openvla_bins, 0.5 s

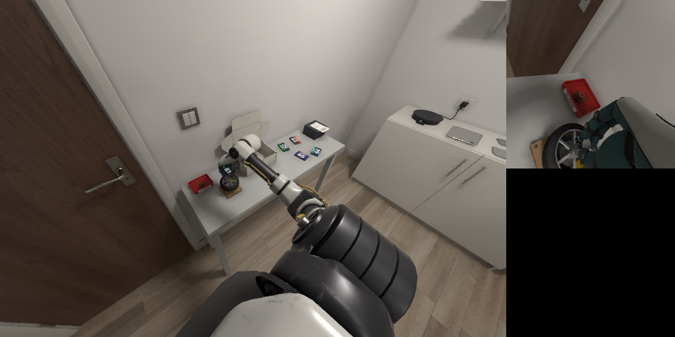R -119 32 809, -1 71 71, -95 -22 21, 6, tips 16 35 124, 24 57 125, 7 55 125, -10 42 56, -22 42 51. Base. Head -48 45. Camera 708, 1 -71 -71

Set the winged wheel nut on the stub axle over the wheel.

130 130 133 124 122 134 0 128 128 128 128 128 128 128 128 128 128 128 128 128 128 128 128 128 128 128 128
